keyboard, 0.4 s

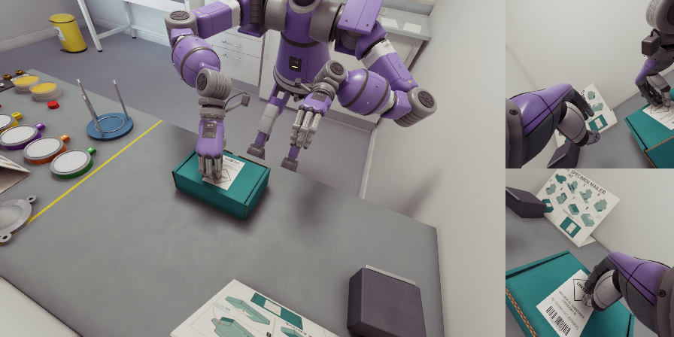R -57 487 429, 7 99 -8, -11 -8 -99, 14, tips 15 34 124, 21 63 125, 4 62 125, -13 63 122. L 142 387 453, -25 78 -57, 33 62 71, 30, tips 15 -24 124, 21 -69 125, 4 -69 125, -13 -70 121. Base. Camera 1378, 6 74 67, 100 -8 0

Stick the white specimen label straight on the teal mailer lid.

R> z28 thumb 0 -12 0 index 0 7 0 middle -1 10 0 ring 0 6 0 L> d19 r12 s14 i2 e1 l1
